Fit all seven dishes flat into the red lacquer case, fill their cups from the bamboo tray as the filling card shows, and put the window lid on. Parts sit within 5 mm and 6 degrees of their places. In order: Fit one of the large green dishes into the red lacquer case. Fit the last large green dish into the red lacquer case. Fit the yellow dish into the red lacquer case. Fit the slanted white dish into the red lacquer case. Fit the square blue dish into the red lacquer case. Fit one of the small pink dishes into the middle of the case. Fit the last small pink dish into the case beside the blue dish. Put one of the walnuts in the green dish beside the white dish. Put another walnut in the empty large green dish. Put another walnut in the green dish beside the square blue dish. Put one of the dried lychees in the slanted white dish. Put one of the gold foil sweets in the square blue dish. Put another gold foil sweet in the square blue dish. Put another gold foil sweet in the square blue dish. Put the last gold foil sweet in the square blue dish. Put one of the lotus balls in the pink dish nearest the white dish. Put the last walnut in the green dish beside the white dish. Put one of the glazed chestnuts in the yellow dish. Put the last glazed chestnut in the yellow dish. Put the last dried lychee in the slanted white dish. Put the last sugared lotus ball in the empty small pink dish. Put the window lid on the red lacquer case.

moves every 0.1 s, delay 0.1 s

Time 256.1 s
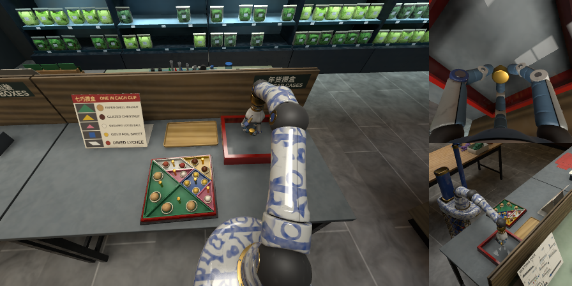C549 R545667415500600500457500590027t500478647i519511647m481511647e545580338

Rt500516491i477487485m523487485
Rt500522488i471484480m529484480
R500498499m528485481
R500491500
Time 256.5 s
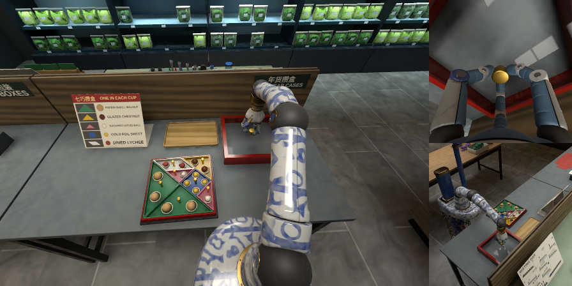C549 R545668415500600500457500590024t500480645i518510646m483510646e545580338

R500481500i473484482
R500467500
R499457498m527485482
R493453494
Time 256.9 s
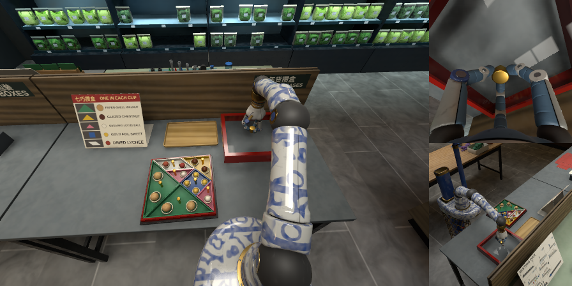C549 R545659415500600500457500590024t500480645i518510646m483510646e545575335

R484458487
R470473476
R458487466499499500500
R451496461
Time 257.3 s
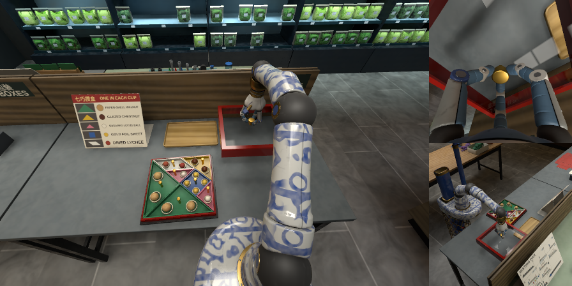C549 R537645408500600500457500590024t500480645i518510646m483510645e540562327

R450497460499499501500
R450498460500499501500
R450498460500499500500
R450498460499499500500
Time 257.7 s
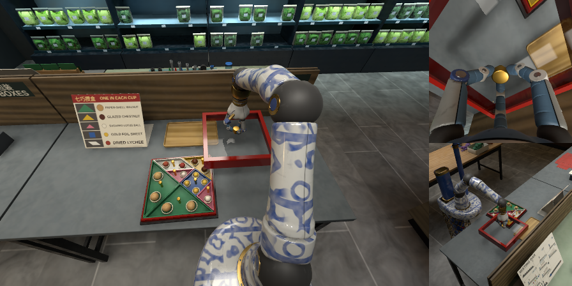C549 R516645392500600501456499590024t500480645i518510646m483510646e533551317

R450498460
R450498460499499501500
R450498460
R450498460499499500500
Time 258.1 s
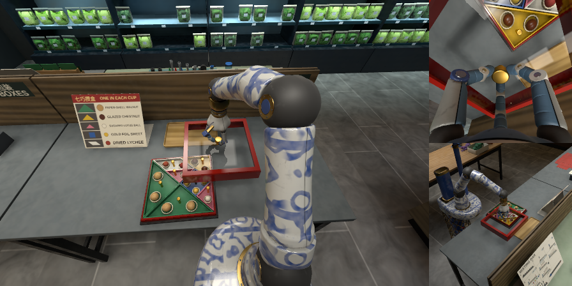C549 R495645375500600500454500589024t500480645i518510646m483510645e525545308

R450498460
R450498460500499500500
R451498460i472485481
R454497463500499501500
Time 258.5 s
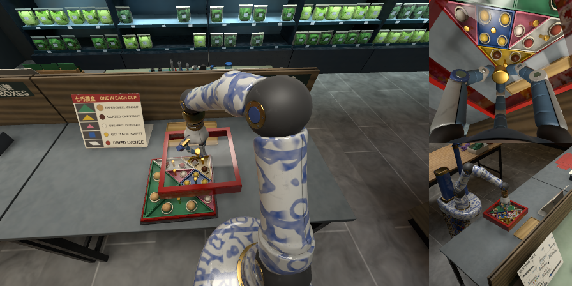C549 R475645359501600500453500588024t500480645i518510646m483510646e518542302

R459498467499499501500
R470498476499499500500
R481498485
R491498492
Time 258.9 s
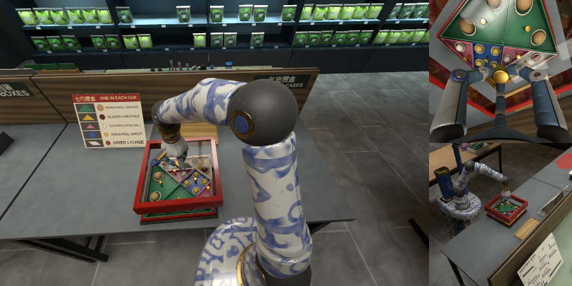C549 R460645346501600500452500588024t500480645i518510646m483510645e512542300

R497498497
hold
hold
hold
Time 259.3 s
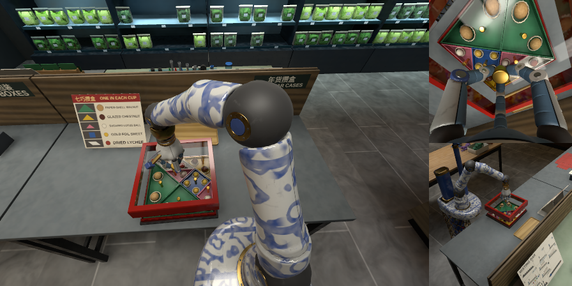C549 R458645345501600500452501588024t500480645i518510646m483510646e512543300

hold
hold
R501498500
hold
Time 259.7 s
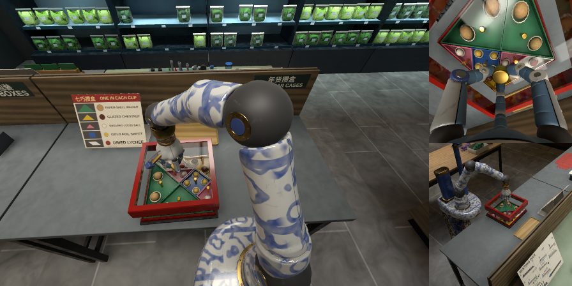C549 R458645345501600500452501588024t500480645i518510646m483510646e512543300

hold
hold
R500505499
R500512499500501501500
R500517499
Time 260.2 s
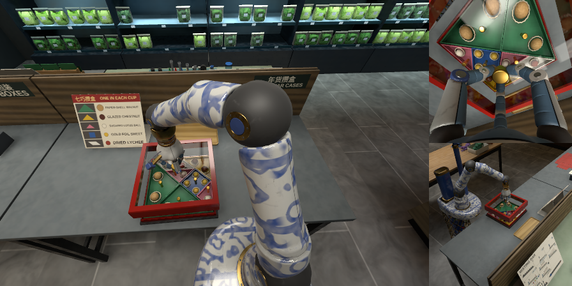C549 R458648345500600500453501588024t500480645i518510646m483510645e512543301

R501518500
R501518499e498506510
R500515500
R500508500
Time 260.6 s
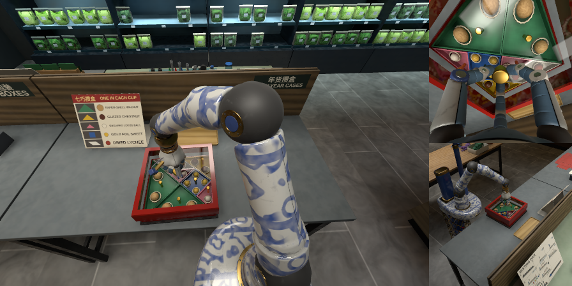C549 R458656345500600500453500588024t500480645i518510646m483510646e510546304

hold
hold
hold
hold
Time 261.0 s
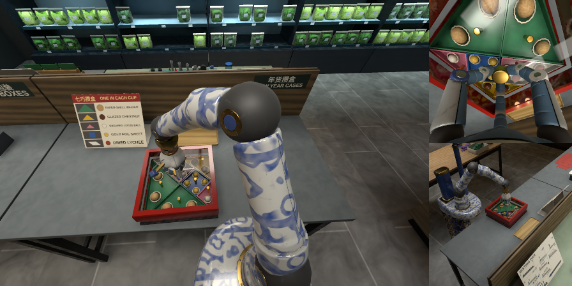C549 R458657345500600500453500588024t500480645i518510646m483510646e510546305

R500499500
R500501500
R500504500
R500505499
R500504499
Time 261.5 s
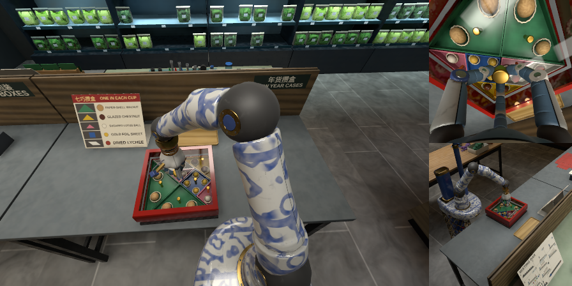C549 R458658345500600500453500588024t500480645i518510646m483510646e509547305

R500504499
R501504500
R501504500
R500504500
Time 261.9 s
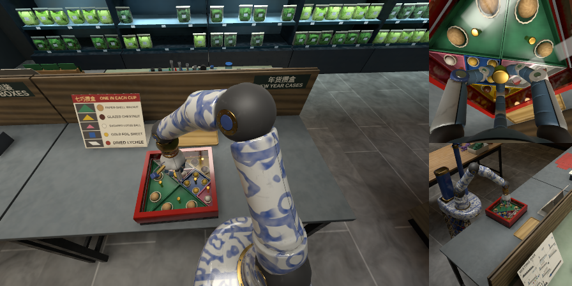C549 R458661345500600500453500588024t500480645i518510646m483510646e509548306

R500504500
R500504500
R501504500
R500504500
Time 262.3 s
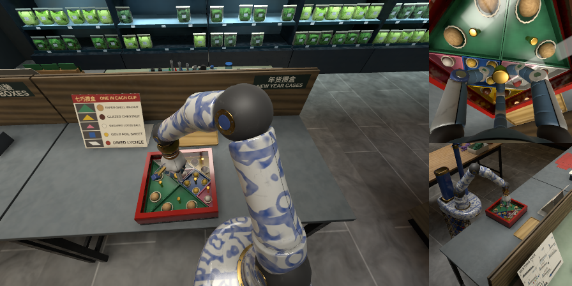C549 R458663345500600500453500588024t500480645i518510646m483510645e508549308

R500504500
R500502500
hold
hold
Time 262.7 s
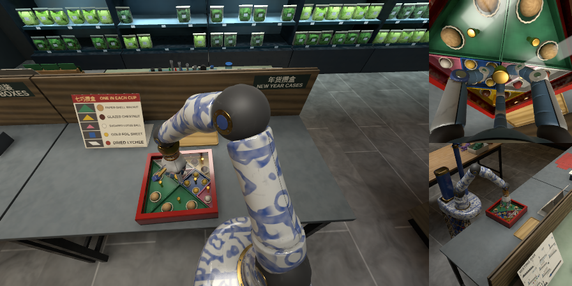C549 R458665345500600500453500588024t500480645i518510646m483510645e507549308

hold
hold
hold
R500498500
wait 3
R500500500t500513494i482491490m517491491
Rt500502499i497498499m503498499
Rt500499500i501500500m499500500
Rt500499500i501501500m499501500
Rt500499500i501501500m499501500
Rt500498500i502501500m498501500
Rt500493500i506504500m493504500
Rt500492501i506504500m493504500
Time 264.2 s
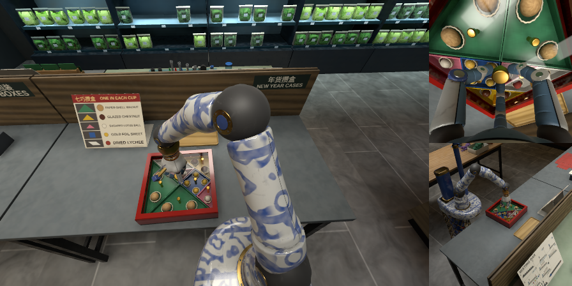C549 R458665345500600500453500588034t500475645i522512646m479512646e507549308

Rt500495501
Rt500498501
R501497500
R501491500
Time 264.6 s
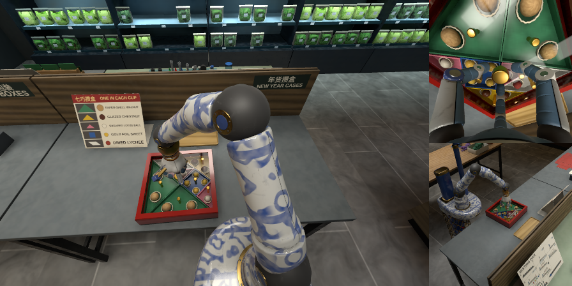C549 R458664345500600500453500588045t500469647i526515646m473515646e508549308

R501482499
R500470498
R501460494
R501456485
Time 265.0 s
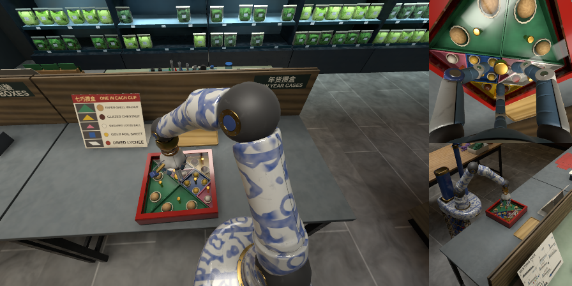C549 R458653344500600500453500588045t500469647i527515646m473515646e511544302

R501455475
R502457465
R502460460
R502464460
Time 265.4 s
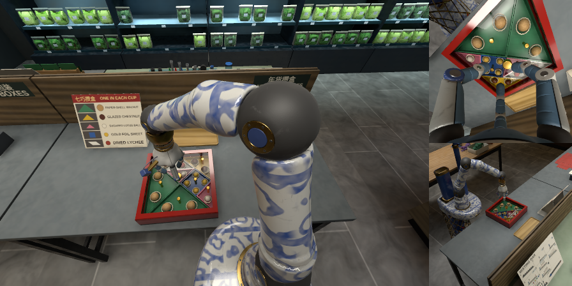C549 R459635331499600501453499588045t500469647i527515646m473515646e517536287

R502470467
R501478476
R501487484
hold
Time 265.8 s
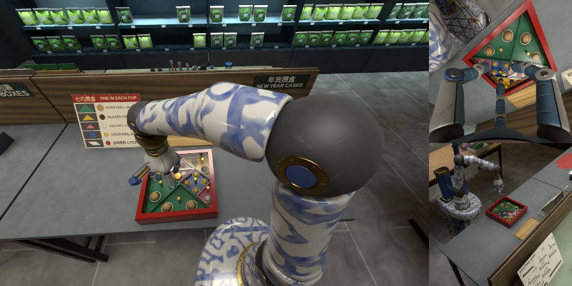C549 R460626320500600500453499588045t500469647i527515646m473515646e521533276

R500499498
hold
hold
hold
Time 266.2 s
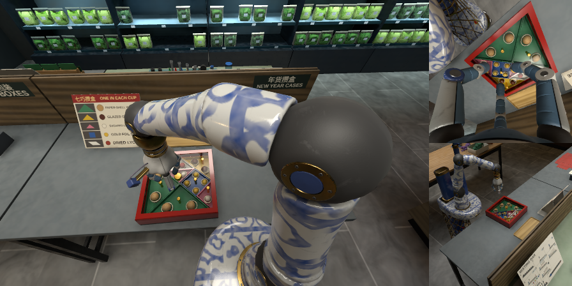C549 R460625320500600500453500588045t500469647i527515646m473515646e521533276

hold
hold
hold
hold
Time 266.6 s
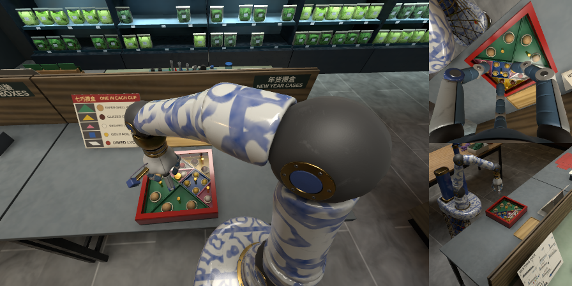C549 R460625320500600500453500588045t500469647i527515646m473515646e521533276

hold
hold
hold
hold
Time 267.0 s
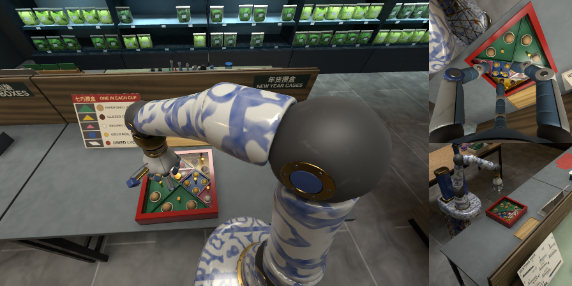C549 R460625320500600500453500588045t500469647i527515646m473515646e521533276

done
